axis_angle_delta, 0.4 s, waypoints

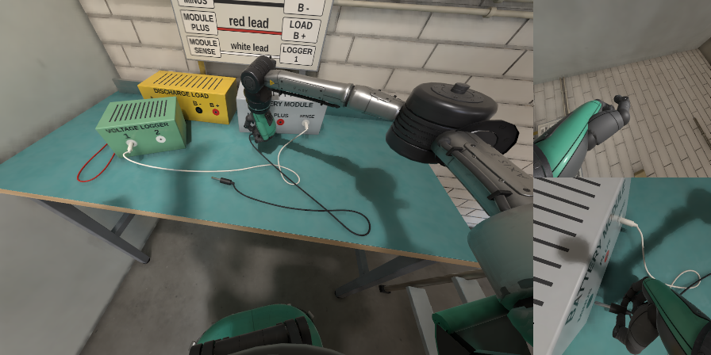R 652 -85 41, 46 46 -76, -26 -75 -61, 3, tips 18 33 106, 19 58 109, 6 45 62, -11 43 55, -22 43 50. L 332 164 746, 50 -70 51, -80 -60 -3, 0, tips 50 -88 72, 17 -80 125, 4 -87 125, -13 -88 121, -28 -92 108. Base. Head -12 40. Camera 157 -17 399, 63 -16 -76, -20 -98 4

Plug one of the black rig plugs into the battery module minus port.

right position: 1.1 -0.2 0.0; rotation: 0.03 -0.92 -0.40 0.1; gripper: 0.0; thumb: 0.1 0.8 -0.4; index: 0.1 -0.9 -0.5; middle: 0.0 0.0 0.0; ring: 0.1 0.0 0.1; little: 0.0 0.0 0.0
left position: 0.0 0.0 0.0; rotation: 0.91 -0.29 -0.30 0.3; thumb: 0.1 0.0 0.0; index: 0.0 0.0 0.0; ring: -0.1 0.0 0.0; little: 0.0 -0.1 -0.1
base: 0.0 0.0 0.0
